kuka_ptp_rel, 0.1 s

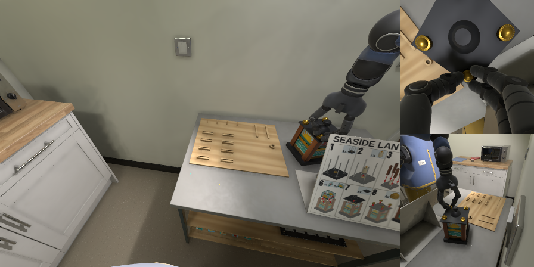R joints 132 40 -133 111 -67 24 -88, 724 -294 189, 0 0 -100, -48 -88 0, 9, tips 0 -17 176, 15 14 177, -15 14 178. Torso joints 589. Base. Camera 135 21 611, 70 24 -68, 32 -95 0

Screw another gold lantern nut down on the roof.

PTP_REL {A1 -0.67, A2 0.47, A3 1.08, A4 -0.15, A5 -0.83, A6 -0.28, A7 10.07}
GRIP(0.0)
